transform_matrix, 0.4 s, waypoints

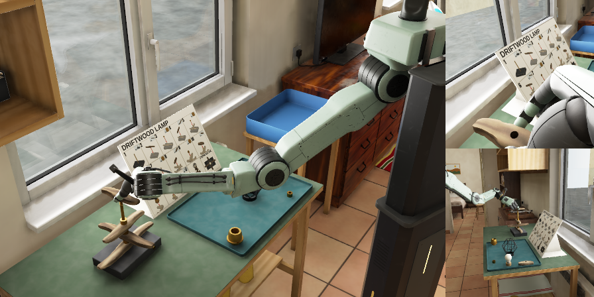R 465 663 258, 52 42 -74, 63 -77 0, 14, tips 20 33 148, 21 77 150, 9 54 76, -14 51 68. Base. Camera -765 1050 1196, 72 -45 -53, -53 -85 0
matrix: 0.574 0.634 0.518 0.465 0.473 -0.773 0.422 0.663 0.668 0.003 -0.744 0.258; gripper: 0.014; thumb: 0.020 0.033 0.148; index: 0.021 0.077 0.150; middle: 0.009 0.054 0.076; ring: -0.014 0.051 0.068
base: 0.000 0.000 0.000

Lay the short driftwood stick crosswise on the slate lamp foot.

matrix: 0.574 0.635 0.516 0.465 0.474 -0.772 0.423 0.663 0.668 0.002 -0.745 0.248; gripper: 0.000; thumb: 0.021 0.049 0.144; index: 0.023 0.061 0.145; ring: -0.013 0.051 0.067
